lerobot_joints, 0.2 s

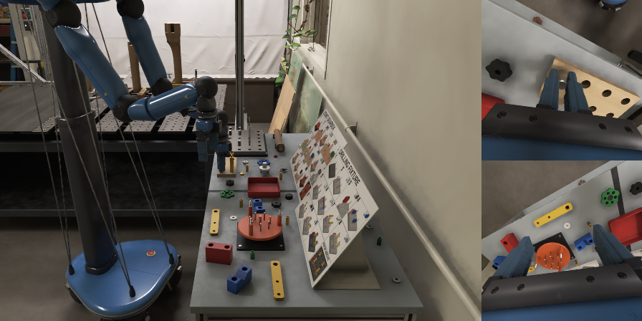R joints 1 28 87 0 -114 -1, 586 -228 257, 0 0 -100, 0 100 0, 94. L joints -15 17 64 0 -80 46, 513 101 41, 0 0 -100, -52 86 0, 15. Torso joints 845. Base. Camera 1051 -1412 798, -26 87 -41, 96 28 0
{"right_j1.pos": 1.4, "right_j2.pos": 27.5, "right_j3.pos": 86.6, "right_j4.pos": 0.0, "right_j5.pos": -114.1, "right_j6.pos": -1.4, "right_grip.pos": 100, "left_j1.pos": -14.9, "left_j2.pos": 16.8, "left_j3.pos": 63.8, "left_j4.pos": 0.0, "left_j5.pos": -80.5, "left_j6.pos": 46.0, "left_grip.pos": 16, "t1.pos": 845.0, "forward.pos": 0.0, "left.pos": 0.0, "turn_left.pos": 0.0}

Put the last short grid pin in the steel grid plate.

{"right_j1.pos": 1.4, "right_j2.pos": 27.5, "right_j3.pos": 86.6, "right_j4.pos": 0.0, "right_j5.pos": -114.1, "right_j6.pos": -1.4, "right_grip.pos": 100, "left_j1.pos": -14.9, "left_j2.pos": 16.8, "left_j3.pos": 63.9, "left_j4.pos": 0.0, "left_j5.pos": -80.5, "left_j6.pos": 46.1, "left_grip.pos": 0, "t1.pos": 845.0, "forward.pos": 0.0, "left.pos": 0.0, "turn_left.pos": 0.0}
